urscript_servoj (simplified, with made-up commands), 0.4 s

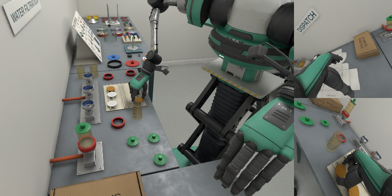R joints 13 90 -62 132 0 -38 84, 310 -289 22, 2 0 -100, 99 12 2, 26, tips 15 18 124, 15 74 125, 6 43 69, -10 41 61, -21 40 55. L joints 102 82 -93 130 66 -69 52, 440 270 287, 1 0 -100, -100 0 -1, 96, tips 15 12 123, 21 -106 124, 4 -106 125, -13 -107 122, -28 -104 102. Torso joints 327. Camera 714 330 585, -48 -64 -60, -82 57 3
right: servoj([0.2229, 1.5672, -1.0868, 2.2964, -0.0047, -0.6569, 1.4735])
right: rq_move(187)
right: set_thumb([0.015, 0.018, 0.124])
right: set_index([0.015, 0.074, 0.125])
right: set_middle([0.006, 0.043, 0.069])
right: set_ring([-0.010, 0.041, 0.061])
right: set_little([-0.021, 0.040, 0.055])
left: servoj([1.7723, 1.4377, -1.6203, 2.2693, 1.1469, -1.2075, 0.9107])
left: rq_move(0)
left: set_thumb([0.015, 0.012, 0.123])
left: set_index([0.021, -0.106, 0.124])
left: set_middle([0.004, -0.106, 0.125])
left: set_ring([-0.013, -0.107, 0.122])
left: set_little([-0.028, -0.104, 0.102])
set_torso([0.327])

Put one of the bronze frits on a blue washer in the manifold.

right: servoj([0.2677, 1.6012, -1.0315, 2.3152, 0.1586, -0.6504, 1.3678])
right: rq_move(227)
right: set_thumb([0.015, 0.024, 0.123])
right: set_index([0.016, 0.070, 0.124])
left: servoj([1.7721, 1.4368, -1.6205, 2.2682, 1.1467, -1.2072, 0.9107])
